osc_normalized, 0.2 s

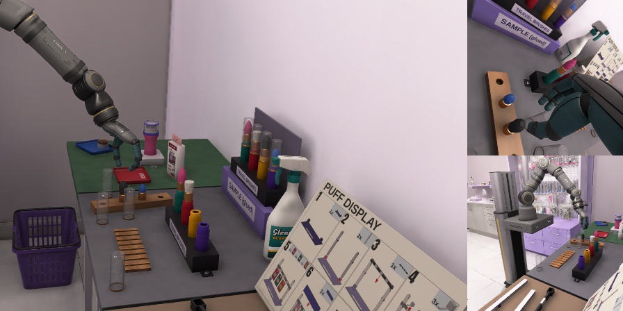R 493 28 122, 0 -1 -100, 72 -69 1, 29, tips 12 18 104, 17 60 105, 3 60 105. Base. Camera 254 -1316 623, 35 88 -32, 94 -34 9

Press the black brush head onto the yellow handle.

[-0.006, 0.006, -0.042, 0.000, 0.000, 0.000, 0.26, 0.000, 0.000, 0.000, 0.000, 0.000, 0.000, 0.000, 0.000, 0.000, 0.000, 0.000, 0.000]
